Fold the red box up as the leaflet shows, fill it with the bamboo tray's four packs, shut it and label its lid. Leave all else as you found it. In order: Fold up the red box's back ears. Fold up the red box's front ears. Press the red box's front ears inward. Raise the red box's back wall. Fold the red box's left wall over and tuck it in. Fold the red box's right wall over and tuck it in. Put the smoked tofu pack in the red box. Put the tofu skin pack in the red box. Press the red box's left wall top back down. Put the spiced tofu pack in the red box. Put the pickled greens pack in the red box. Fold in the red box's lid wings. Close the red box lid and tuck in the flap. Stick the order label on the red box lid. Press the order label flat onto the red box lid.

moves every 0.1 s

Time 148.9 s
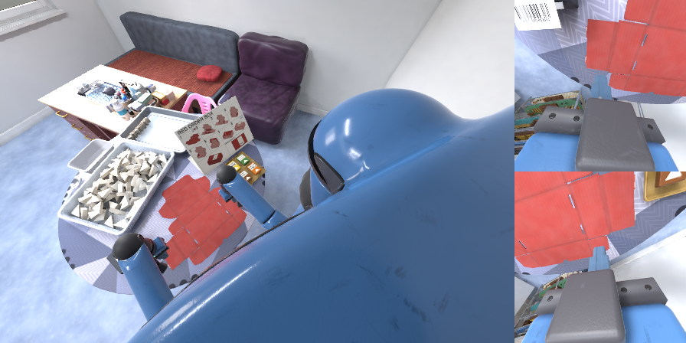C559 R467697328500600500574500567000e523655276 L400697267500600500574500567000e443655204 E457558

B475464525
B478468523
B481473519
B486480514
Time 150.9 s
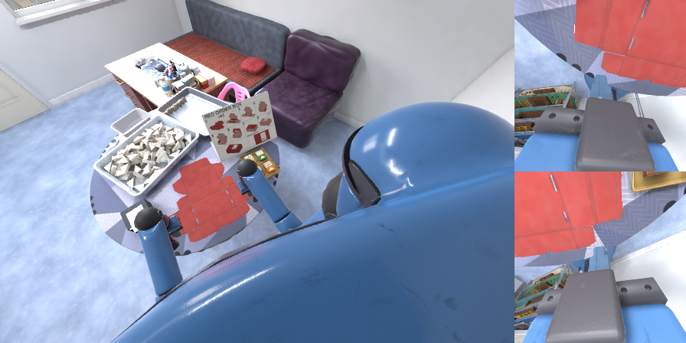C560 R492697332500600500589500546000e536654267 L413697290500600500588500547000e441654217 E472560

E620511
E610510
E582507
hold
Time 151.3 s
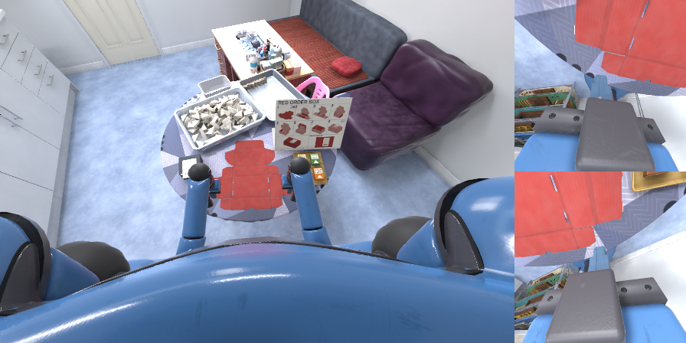C562 R536696323500600500600500504000e548653246 L447696320500600500600500504000e441653242 E498562

hold
hold
hold
hold
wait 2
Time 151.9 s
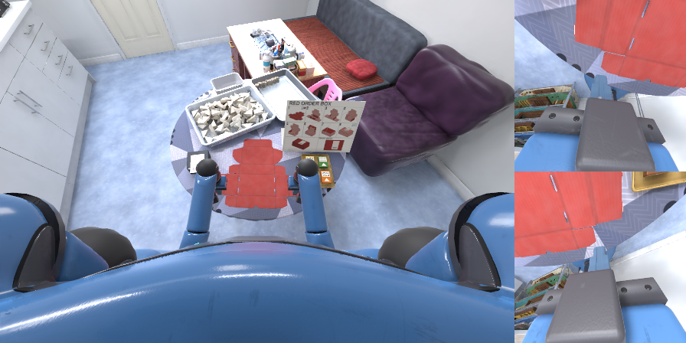C563 R540696322500600500600500499000e549653244 L450696322500600500600500500000e441653244 E500562

R501508518 L499508519
R501516536 L499516538500501500500
R501518544500501500500 L499518546
R501519544 L498518546
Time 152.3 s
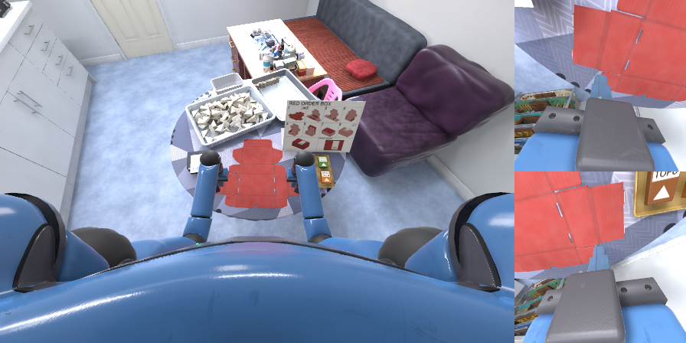C563 R541703336500600500600500498000e548653255 L450703338500600500600500499000e442652256 E500562

R501518543 L498518545
R501517541501501500500 L498517543501501500500
R501517541 L499517543
R502518541 L499518543500501500500
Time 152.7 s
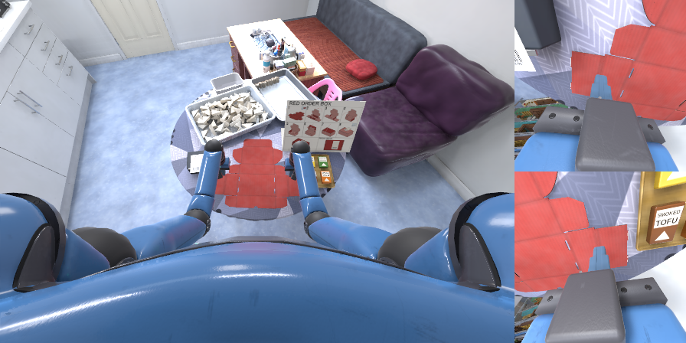C563 R541711355500600500600500498000e547648274 L450711357500600500600500498000e444648276 E500562

R502521538 L498522541
R501523532 L498523534
R500515519 L499515519
R500504506501501500500 L500504506
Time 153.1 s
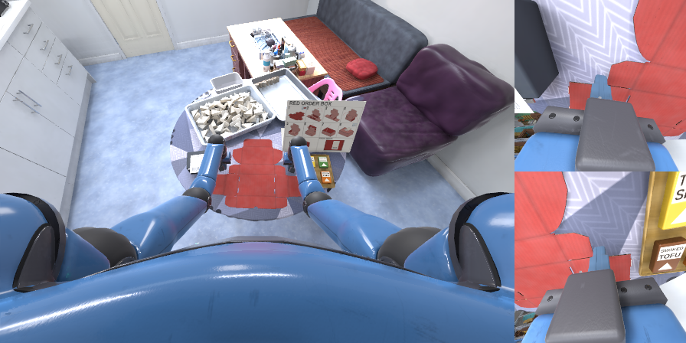C563 R542719365500600499600500497000e546641287 L449719368500600499600500497000e444639291 E500562

hold
hold
hold
L500501501
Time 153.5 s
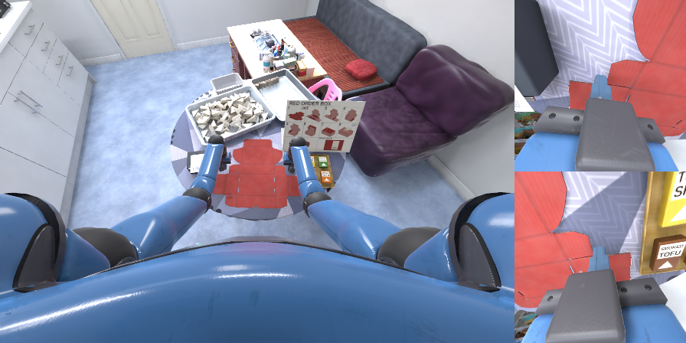C563 R542718366500600500600500497000e546641289 L449718369500600500600500497000e444639292 E500562

hold
hold
hold
L501498499
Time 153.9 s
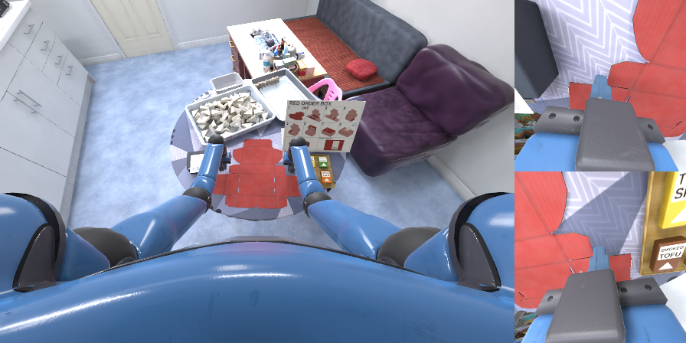C563 R542719366500600500600500497000e546641288 L449719369500600500600500497000e444639292 E500562

R500499499
L500499499
hold
hold
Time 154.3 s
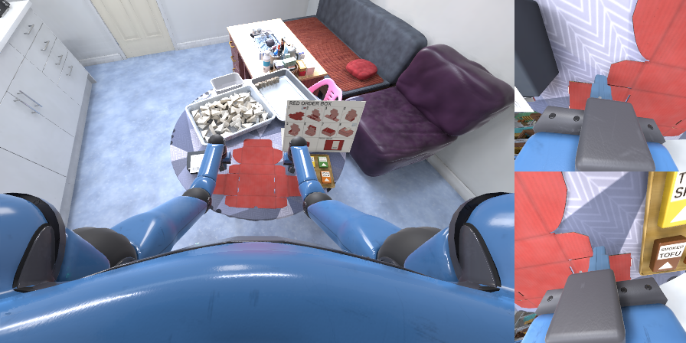C563 R542719366500600500600500497000e546641288 L449718369500600500600500497000e444640291 E500562

L500500500
R499505499 L501505500
R498514499 L502514500
R498518500 L502518500
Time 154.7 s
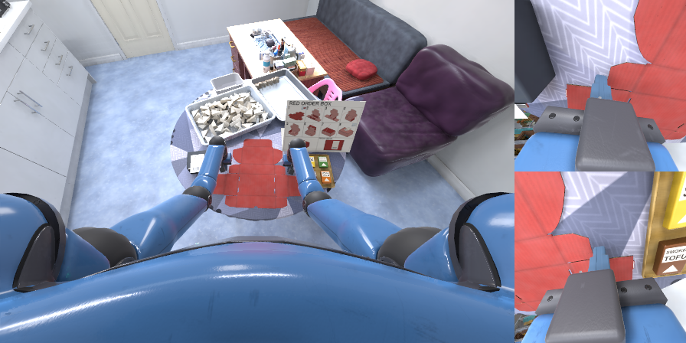C563 R541723366500600500600500497000e546641289 L450722369500600500600500497000e444639293 E500562

R498514501 L501515501
R498508501 L502508501
R497503500 L503503500
R496500499 L504500499
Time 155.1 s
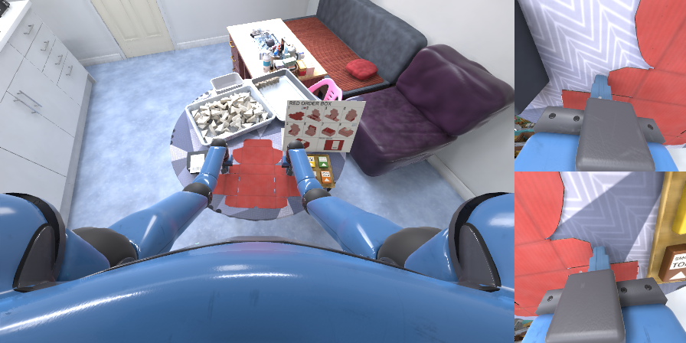C563 R541726366500600500600500497000e546640291 L450726369500600500600500497000e445637295 E500562

R495500499 L505500499
R496498500 L504498499
R497495501 L502495499
R497492500 L503493500
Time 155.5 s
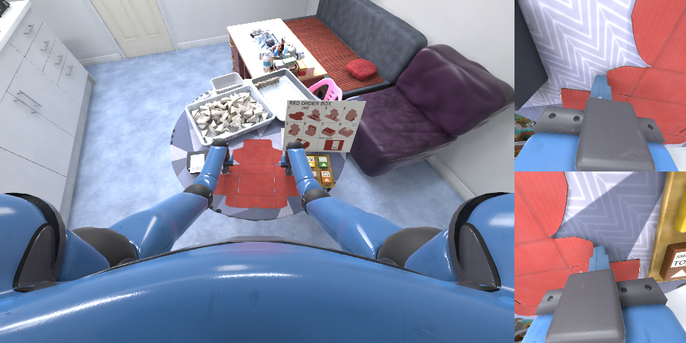C563 R539724366500600500600500497000e545640290 L451724369499600500600501497000e445638294 E500562

R497490500 L504491500
R496490500 L504489499
R495490500 L505489500
R493490500 L507490500
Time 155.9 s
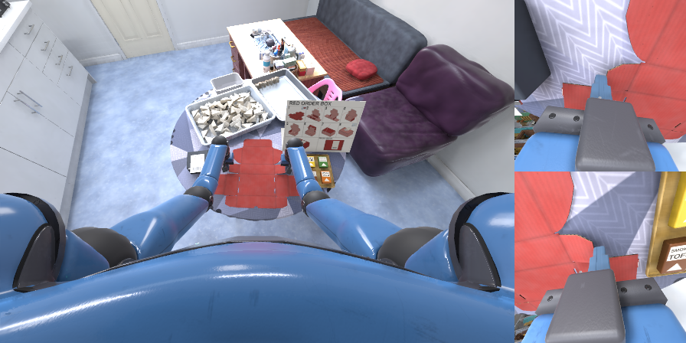C563 R538720366500600500600500497000e545641289 L452720369499600500600501497000e446639293 E500562

R491490500 L508491500
R489491500 L511492499
R487493500 L513493499
R484495500 L516496499
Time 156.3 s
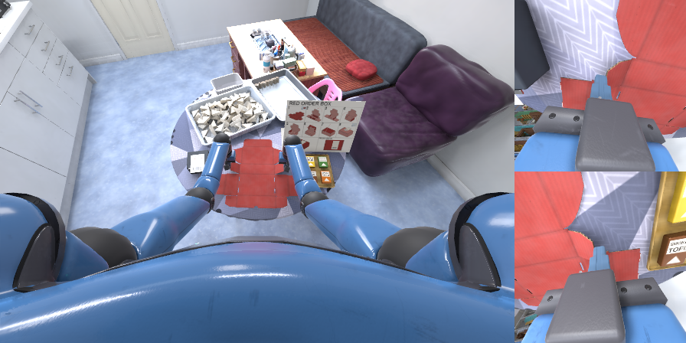C563 R535715367501600501600499496000e544641289 L456715370499600500600501498000e447639293 E500562

R480498501 L520498499
R475501501 L525501499
R473503501 L527504500
R474501502 L526500501
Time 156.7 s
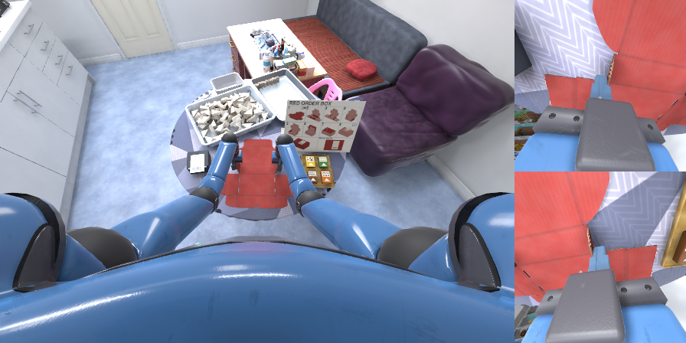C563 R525715366500600500600500497000e540640289 L466715368500600500600500497000e450639291 E500562

R477502500500500500500 L523502499
R480505499 L520506498
R482509500 L518510499
R485513501 L515512500
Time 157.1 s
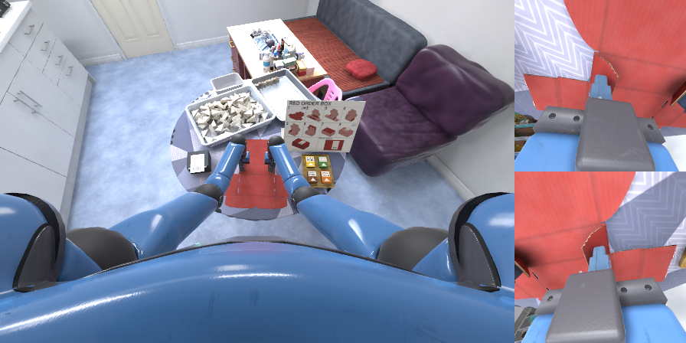C563 R516718367501600500600499497000e536638292 L474718368500600500600500497000e454637294 E500562

R489515501 L511514500
R494513501 L507514500
R497510500 L504511500
R498507499 L501506499
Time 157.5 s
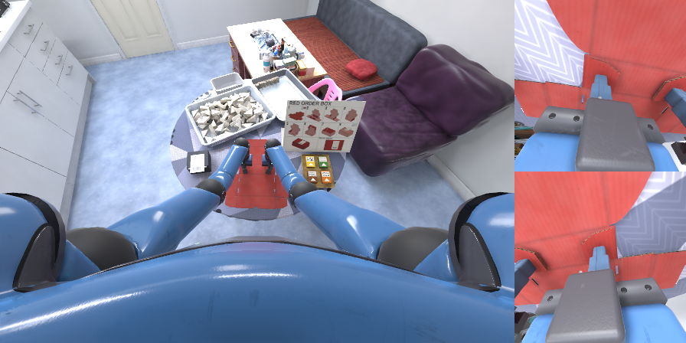C563 R514724367500600500600500497000e534636295 L477724368500600500600500497000e457634297 E500562

L500502499
hold
R500502499
hold
R506493499 L494493500
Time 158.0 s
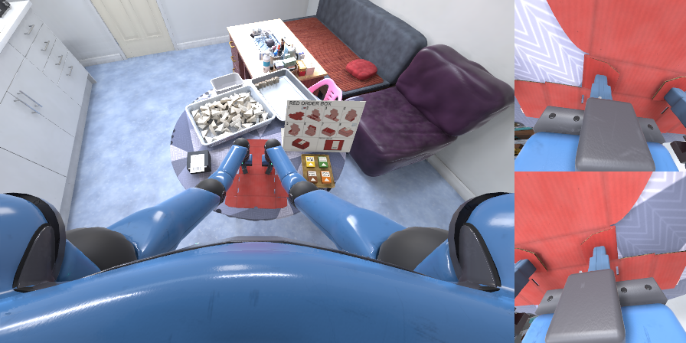C563 R514723367500600500600500497000e534635296 L477723368500600500600500497000e457634297 E500562

R518477499 L482477500
R529472495 L471472496
R535482485 L465482487
R532494472 L467494474
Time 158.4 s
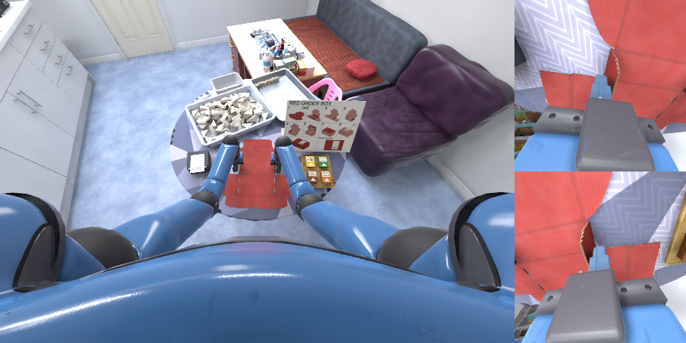C563 R526715362500600500600500497000e540642287 L464715364500600500600500497000e450641289 E500562

R523501460 L475501462
R517504453 L480504454
R515505451 L482504452
R514504451 L483504452
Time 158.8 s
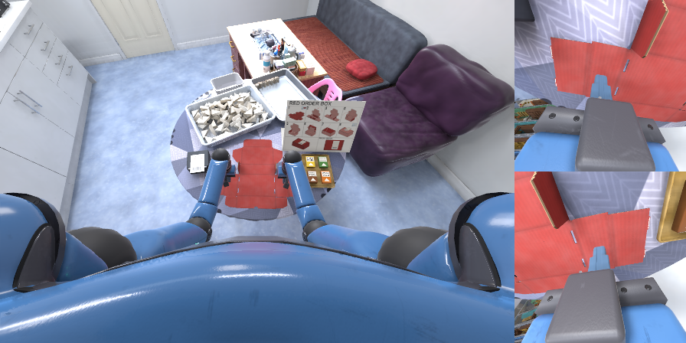C563 R534716343500600501600500497000e545650266 L456716345500600500600500497000e445650269 E500562

R514504451 L483505452
R514505452 L483505452
R514505452 L484505453
R511504464 L488504464
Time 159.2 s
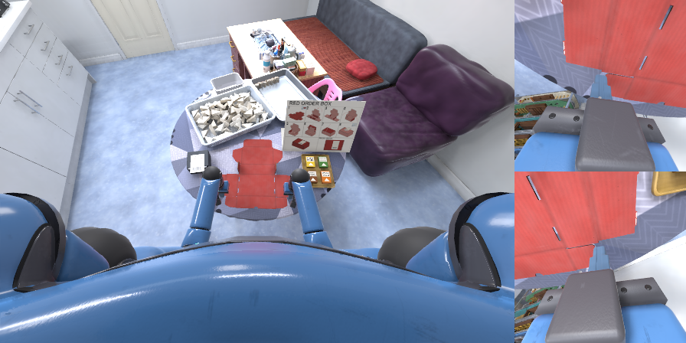C563 R540718322500600500600500497000e549653245 L449718325500600500600500497000e442653248 E500562

R505502483 L494502482
R501501496
R500501501
hold
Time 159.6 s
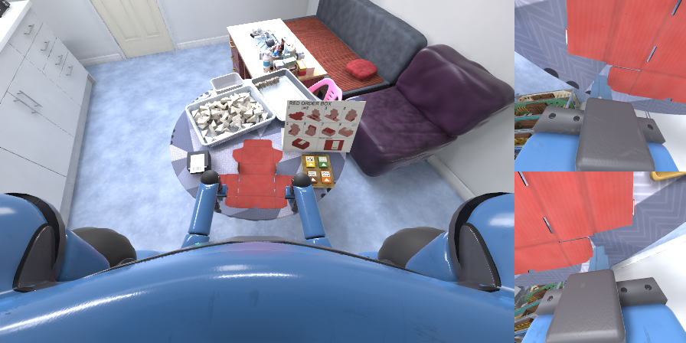C563 R540719319500600500600500497000e549653240 L448719322500600500600500497000e441653243 E500562

hold
hold
R499509499 L501509499
R498518499 L501518499
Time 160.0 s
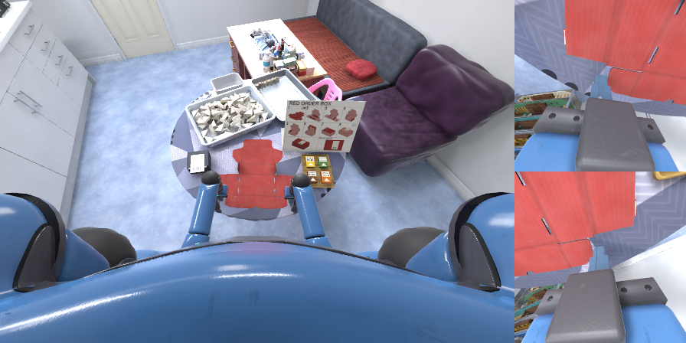C563 R540720320500600500600500497000e549653241 L448720323500600500600500497000e441653244 E500562

R499517500 L501517500
R499511501 L502512501
R497506500 L503506500
R496502499 L504501499
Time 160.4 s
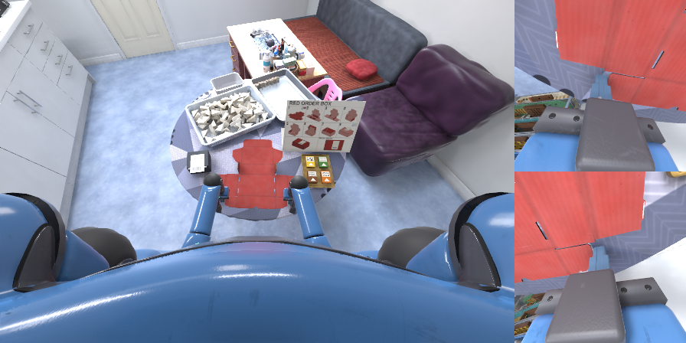C563 R539726319500600500600500497000e549653241 L449726322500600500600500497000e441653244 E500562

R496500500 L504500499
R495500500 L504500500
R496497500 L503497500
R497494500 L502494500
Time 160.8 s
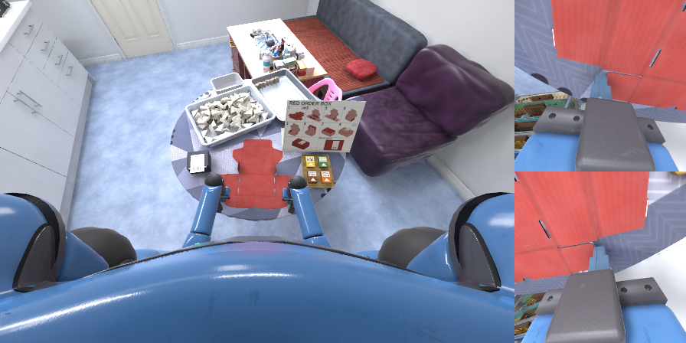C563 R538725319501600500600499497000e549653241 L450725322499600500600501497000e441653244 E500562

R497491501 L503491500
R497490500 L504490499
R496489500 L505490499
R495489500 L506490499
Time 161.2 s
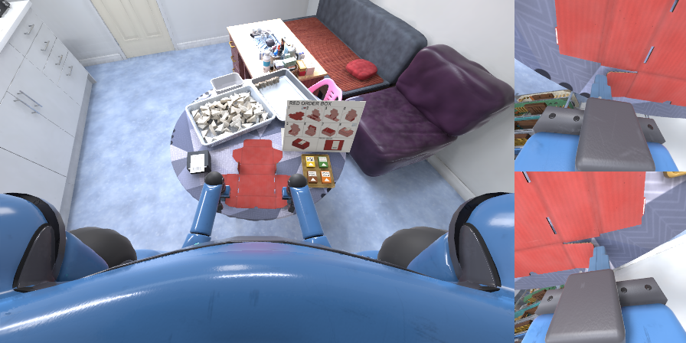C563 R537721320501600500600499497000e549653241 L451721322499600500600501497000e441653244 E500562

R493490500 L507490500
R491491500 L509491500
R488493500 L511492500
R485494500 L514494500
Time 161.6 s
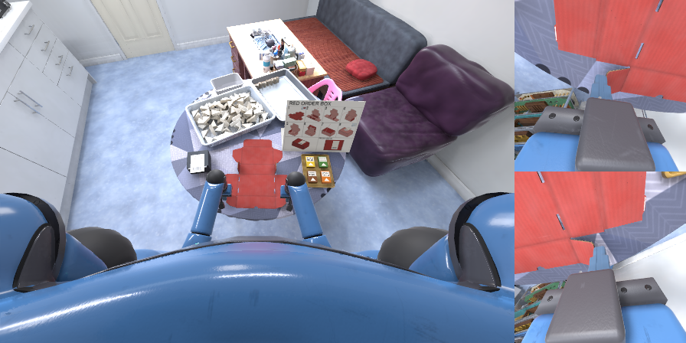C563 R534716320502600500600498497000e549653242 L454716323498600500600502498000e441653244 E500562

R482496501 L518497500
R478499501 L522499500
R473503501 L527503500
R473501502 L527501501
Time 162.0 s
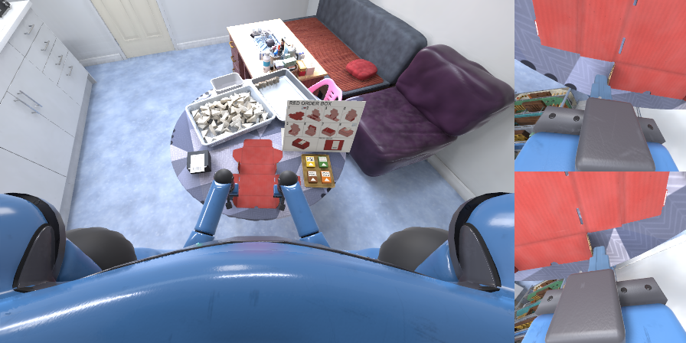C563 R525715320501600500600499497000e549653243 L463715322499600500600501497000e442653245 E500562

R476501501 L525501500
R479504500 L522503499
R481508500 L519508498
R483511500 L516512499
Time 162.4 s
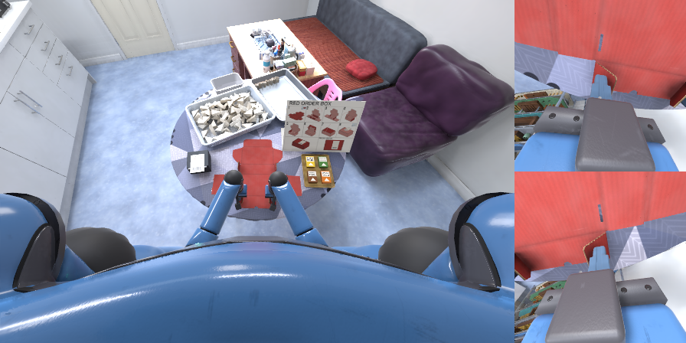C563 R516718320501600500600499497000e547653247 L472718322500600500600500497000e443653248 E500562

R487514501 L512514500
R491514501 L508514500
R495512500 L505512500
R498509500 L503509500
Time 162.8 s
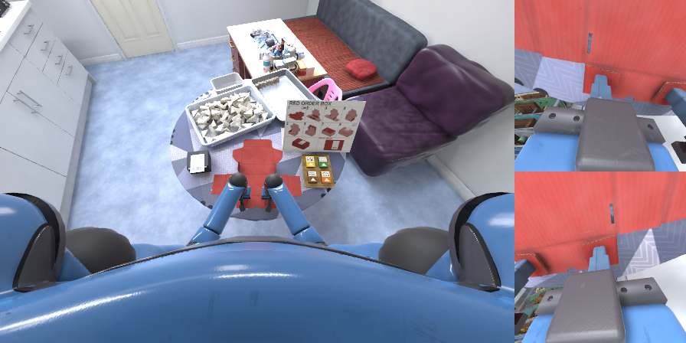C563 R512723320500600500600500497000e546653249 L475723321500600500600500497000e444653249 E500562

L501505500
R500502500
hold
hold
R507490499 L495491500
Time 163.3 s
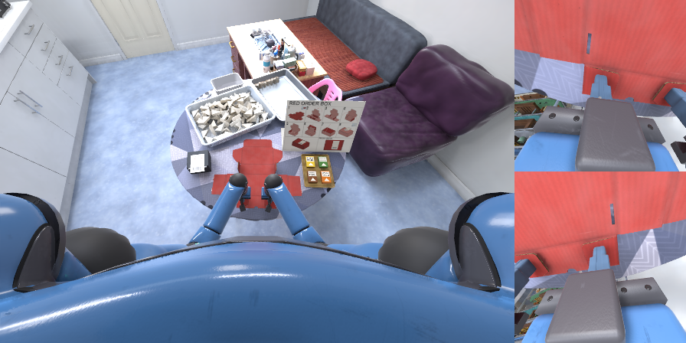C563 R512724321500600500600500497000e546653249 L476724322500600500600500497000e444653250 E500562

R514478499 L489481500
R520474500 L484479500
R524476500 L480482500
R522475500 L477488500
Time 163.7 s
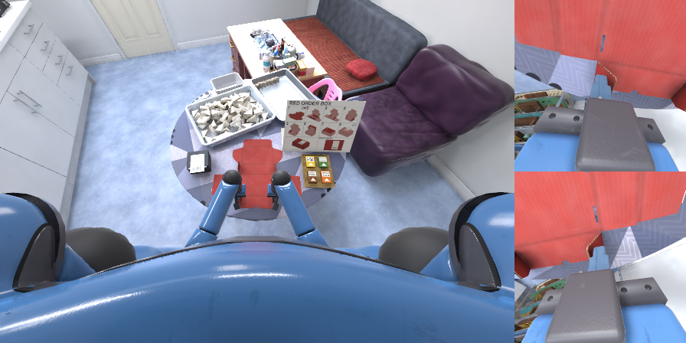C563 R519715320500600500600500497000e548653245 L470717322500600500600500497000e442653246 E500562

R517474501 L476494500
R509483502 L484498500
hold
R500500500
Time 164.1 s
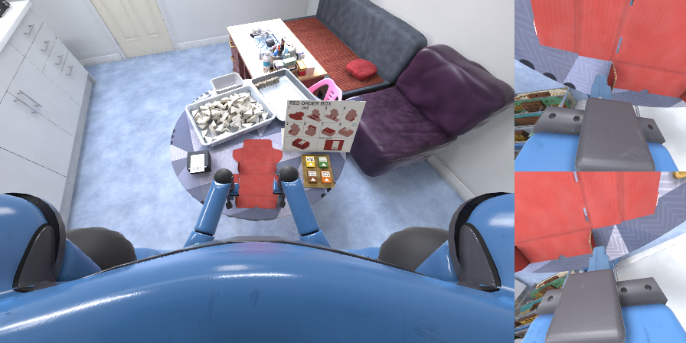C563 R525706321500600500600500497000e549653244 L462714322500600500600500497000e442653245 E500562

hold
hold
hold
L500500501
hold
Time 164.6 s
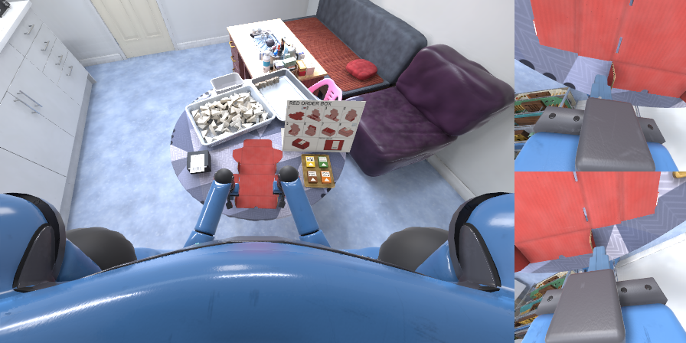C563 R525707321500600500600500497000e549653245 L462714322500600500600500497000e442653245 E500562

hold
hold
R494499506502493502540 L500501496
R488499512503485503540 L499502491
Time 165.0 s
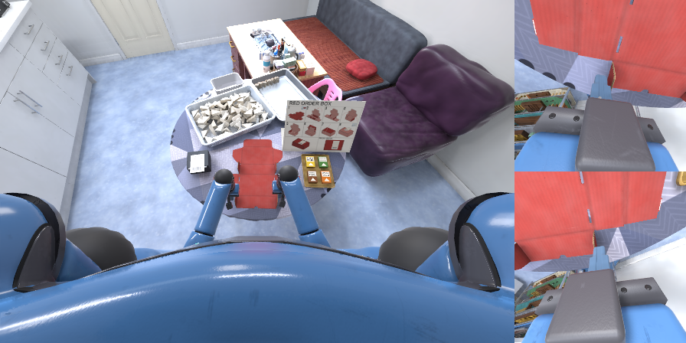C563 R523706323498600502600502504000e548653245 L462715321500600500600500497000e441653244 E500562

R485499514504483503540 L499502489
R485498515504483504540 L499502489
R486499514504483504540 L499502490
R486499514504484504540 L499502489
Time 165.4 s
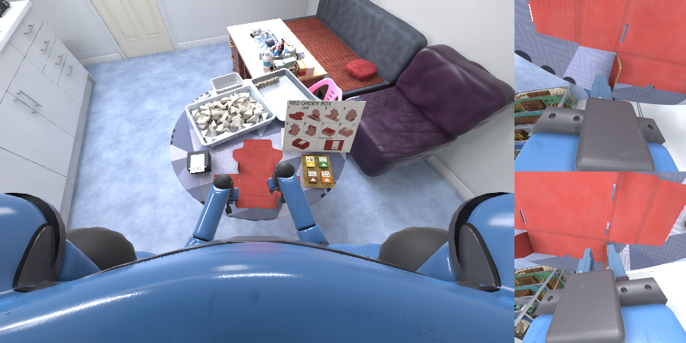C563 R518706328493600506596505527029e547653249 L462715317500600500600500497000e440653240 E500562

R485500513504484504540 L499502489
R484500512504483504531 L499502490
R484501511504483503500 L499502490
R483502510504484503500 L499502490
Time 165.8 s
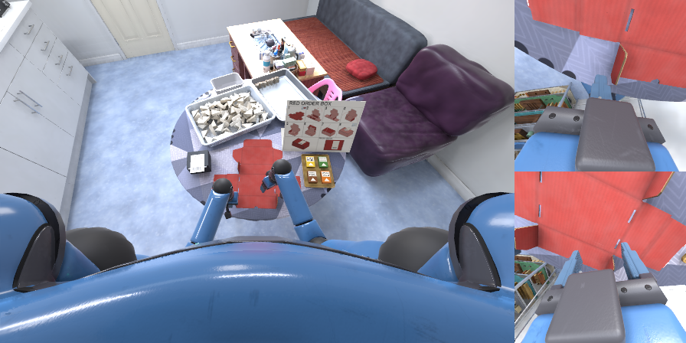C563 R510707334485598509584508554074e546653253 L461717311500600500600500497000e439653236 E500562

R482503509504484504500 L499503489
R482504508503483504500 L500503490
R483504508504483504500 L503503491
R482504508504484504500 L506504493
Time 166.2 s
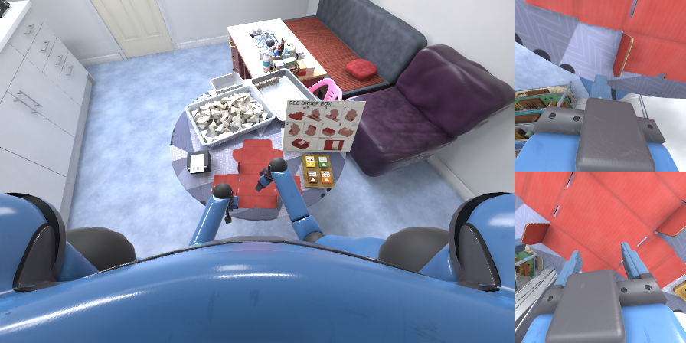C563 R502708338477597510567509574074e544652257 L462718307500600500600500497000e438653232 E500562

R482505507504484504500 L508504496
R482505507504483504500 L509504499
R482505507504483504500 L510504501
R483506506504484504500 L509504501
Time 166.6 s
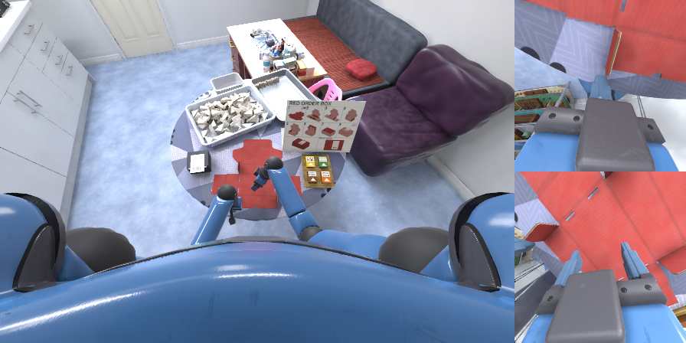C563 R494711341469595508545507589074e542651261 L466720307500600500600500497000e437653233 E500562

R483507505504484504500 L505502501
R484508504504484503500
R484509504504484503500
R485511503504483504500 L500500499
